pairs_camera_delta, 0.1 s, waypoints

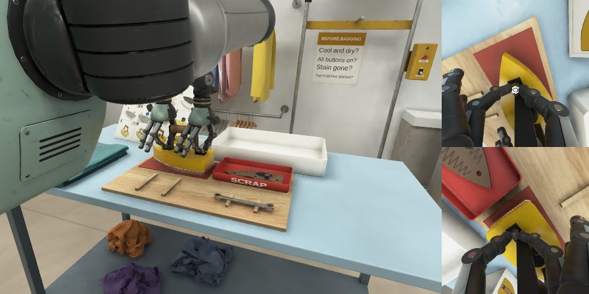R -65 1 904, -2 94 35, -78 20 -59, 9, tips 0 -15 144, 23 89 140, 0 12 146, -23 89 140. L -203 -17 947, -2 94 35, 72 -23 66, 9, tips 0 14 144, 23 -86 141, 0 -12 146, -23 -87 141. Base. Camera 417, 3 -94 -35

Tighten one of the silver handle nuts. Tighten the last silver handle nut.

R: position x=+0 y=-1 z=+0 rotation rx=+0.0 ry=-2.2 rz=-0.8 grip=-9 thumb thumb_x=+0 thumb_y=+5 thumb_z=-2 index index_x=+0 index_y=-3 index_z=+2 middle middle_x=+0 middle_y=-7 middle_z=-2 ring ring_x=+0 ring_y=-2 ring_z=+1 | L: position x=+0 y=+0 z=-1 rotation rx=+0.1 ry=-2.0 rz=-0.7 grip=-9 thumb thumb_x=+0 thumb_y=-4 thumb_z=-1 index index_x=+0 index_y=+4 index_z=+2 middle middle_x=+0 middle_y=+6 middle_z=-2 ring ring_x=+0 ring_y=+3 ring_z=+1 | base forward=+0 left=-1 turn_left=+0.0
